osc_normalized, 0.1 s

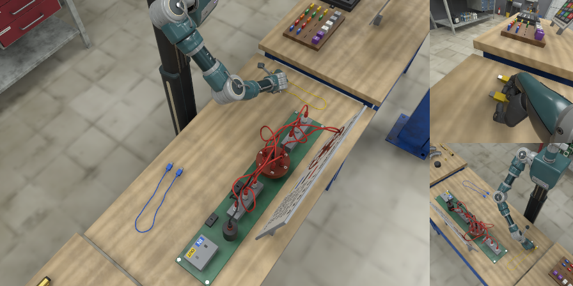R 305 191 798, -43 5 -90, 14 99 -1, 11, tips 17 29 107, 17 67 108, 6 43 74, -10 40 66, -22 39 59. Base. Camera 720 -949 2181, -29 44 -85, 87 49 -5

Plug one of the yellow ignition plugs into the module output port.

[0.003, 0.001, -0.001, 0.000, 0.000, 0.000, 0.84, 0.000, 0.000, 0.000, 0.001, -0.012, 0.002, 0.000, 0.000, 0.000, 0.000, 0.000, 0.000, 0.000, 0.000, 0.000, 0.000, 0.000, 0.000]
